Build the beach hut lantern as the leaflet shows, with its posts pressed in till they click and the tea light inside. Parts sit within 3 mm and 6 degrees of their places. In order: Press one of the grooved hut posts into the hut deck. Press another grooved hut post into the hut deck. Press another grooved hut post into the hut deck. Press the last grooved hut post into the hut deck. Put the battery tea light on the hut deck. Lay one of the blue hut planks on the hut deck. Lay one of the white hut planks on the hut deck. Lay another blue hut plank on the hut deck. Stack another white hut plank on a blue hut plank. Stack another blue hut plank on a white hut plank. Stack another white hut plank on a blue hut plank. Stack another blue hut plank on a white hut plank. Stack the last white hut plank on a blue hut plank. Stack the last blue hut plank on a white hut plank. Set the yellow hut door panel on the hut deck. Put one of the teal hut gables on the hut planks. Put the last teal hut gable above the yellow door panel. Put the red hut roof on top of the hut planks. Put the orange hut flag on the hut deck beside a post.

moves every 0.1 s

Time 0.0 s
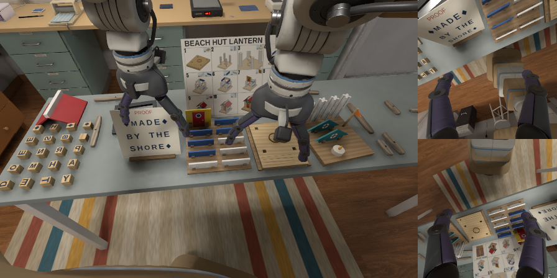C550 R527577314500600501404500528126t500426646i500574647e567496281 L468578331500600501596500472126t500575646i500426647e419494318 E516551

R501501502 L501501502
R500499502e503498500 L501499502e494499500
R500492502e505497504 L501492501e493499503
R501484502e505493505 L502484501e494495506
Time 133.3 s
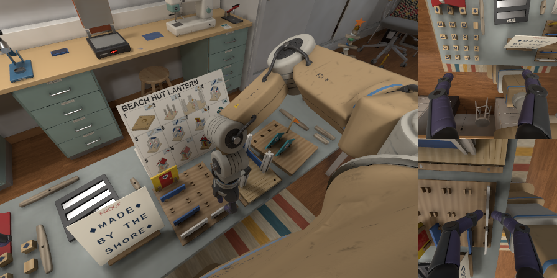C548 R510649320500600500556500417015t500484646i500515646e543549348 L403579264500600500579500561126t500575646i500426647e381503216 E462548

hold
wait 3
R501507499
R501514499500501500500
R500517500
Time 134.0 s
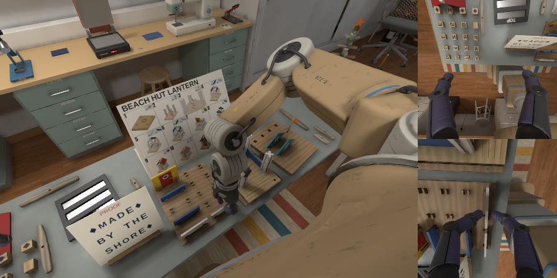C548 R510652320500600500555500417015t500484646i500515646e543551348 L403579264500600500579500561126t500575646i500426647e381503216 E462548

R500516500t500506500i500496501
R501515499
R501514499t500506500i500495500
R501509499t500506500i500494500
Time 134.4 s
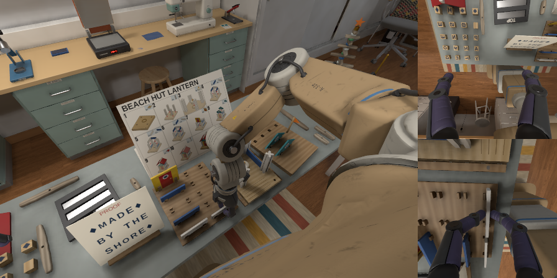C548 R510657320500600500555500416007t500489646i500512647e543555347 L403579264500600500579500561126t500575646i500426647e381503216 E462548

Rt500506500i500494500
Rt500502499i500498499
Rt500508495i500489494
R501499499t500514492i500480489
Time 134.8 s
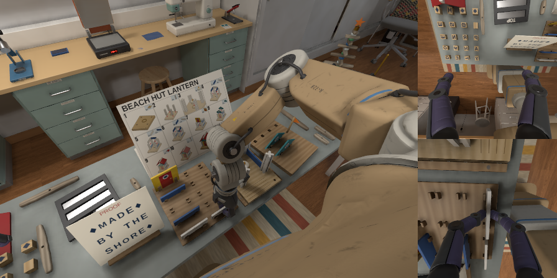C548 R510659320500600500555500416003t500491647i500510648e543556346 L403580264500600500579500561126t500575646i500426647e381503216 E462548

R501484500t500518490i500475486
R505468500500501500500
R516460503499508500500
R528459507499517500500e536467507
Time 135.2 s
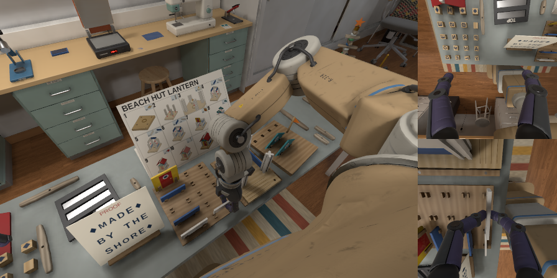C548 R513647321500600500551500414000t500492645i500509646e549548349 L403580264500600500579500561126t500575646i500426647e381503216 E462548

R536464512500524500500t500516492e547469503
R539467516500528500500e557473497
R538469519499529500500e559476490
R535472522499530500500
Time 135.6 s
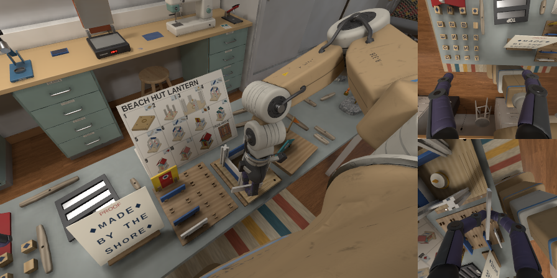C548 R529631327499600499514500401000t500492645i500509646e572536347 L403579264500600500579500561126t500575646i500426647e381503216 E462548

R532477527499531500500
R528483532499531500500
R522492535499529499500
R518497538499530499500
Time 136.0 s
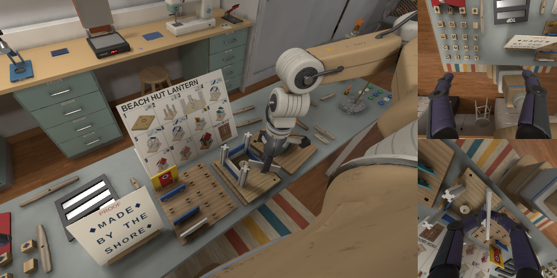C548 R541623341498600498469498405000t500492645i500509646e590533339 L403579264500600500579500561126t500575646i500426647e381503216 E462548

R511500539499530500500
R506501541500530500500
R502502541500529499500
R499503540499528499500e482495512
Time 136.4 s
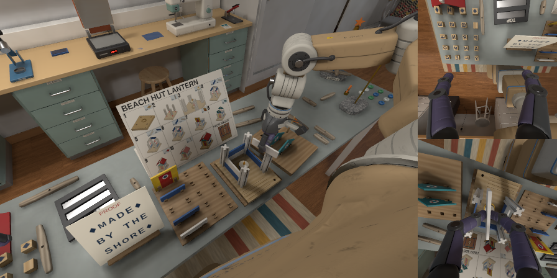C548 R544624359497600497430496428000t500492645i500509646e590534339 L403579264500600500579500561126t500575646i500426647e381503216 E462548

R497510532500521500500e481496511
R497516522501512500500e482503508
R499513511e489504505
R499505503501501500500
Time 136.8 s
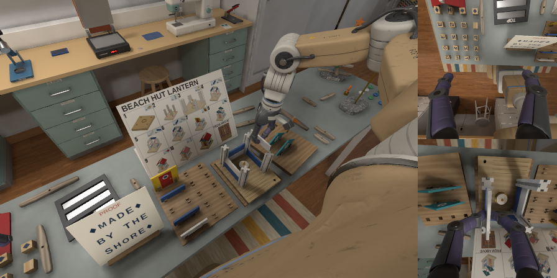C548 R543628370497600497417496445000t500492645i500509646e583534343 L403580264500600500579500561126t500575646i500426647e381503216 E462548

hold
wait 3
R500500498
hold
R500500498
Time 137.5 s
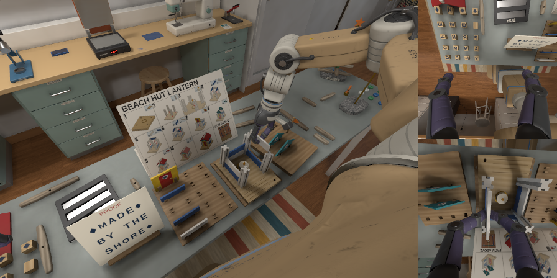C548 R543629370497600498417496445000t500492645i500509646e583534343 L403580264500600500579500561126t500575646i500426647e381503216 E462548

hold
hold
R500500499
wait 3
R501501499499500501500
R501502500498500502500
R501503500
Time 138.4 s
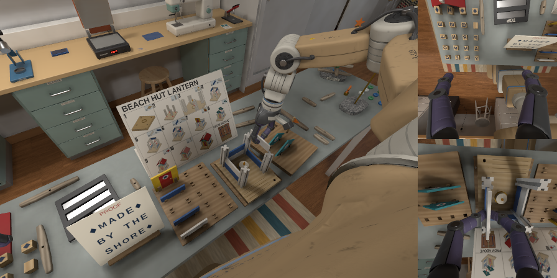C548 R543629370495600496417494445000t500492645i500509646e583534343 L403580264500600500579500561126t500575646i500426647e381503216 E462548

R501503499
R500503498
R500503498
R500503499
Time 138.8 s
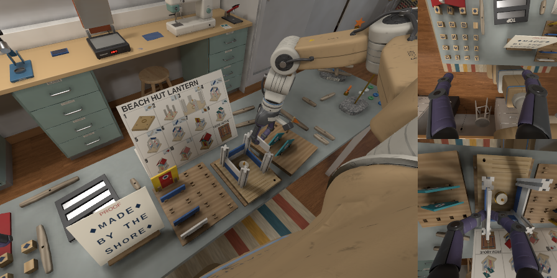C548 R543630370495600496417493445000t500492645i500509646e583535343 L403580264500600500579500561126t500575646i500426647e381503216 E462548

R500504499
R500505499
R500505499
hold
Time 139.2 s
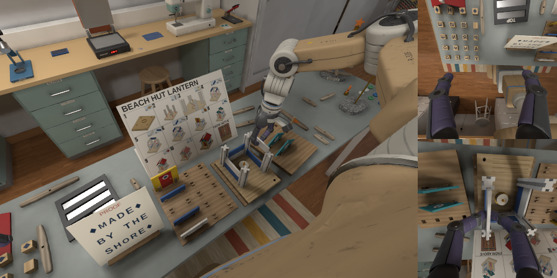C548 R543632370495600496417493445000t500492645i500509646e583536343 L403580264500600500579500561126t500575646i500426647e381503216 E462548

hold
hold
hold
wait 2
R501500498
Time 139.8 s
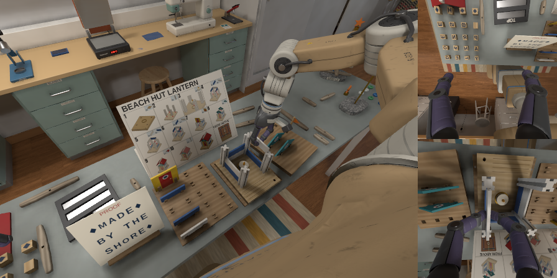C548 R543632370495600496417493445000t500492645i500509646e583536343 L403580264500600500579500561126t500575646i500426647e381503216 E462548

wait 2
R500500499
hold
R500500499500500501500
hold
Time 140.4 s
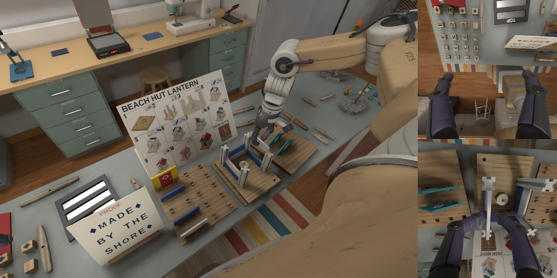C548 R543632370494600496417493445000t500492645i500509646e583536343 L403580264500600500579500561126t500575646i500426647e381503216 E462548

R500500498500500500500
hold
R500501499
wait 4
R500500499
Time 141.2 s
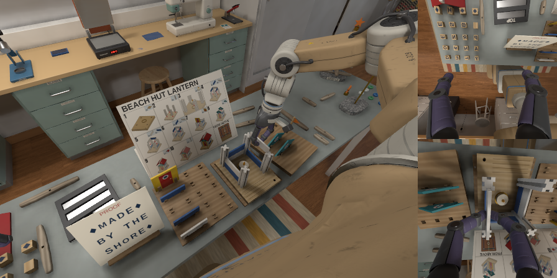C548 R543632370494600496417493445000t500492645i500509646e583536343 L403580264500600500579500561126t500575646i500426647e381503216 E462548

R500500499499500500500
R500501499
R500504499
R500505499
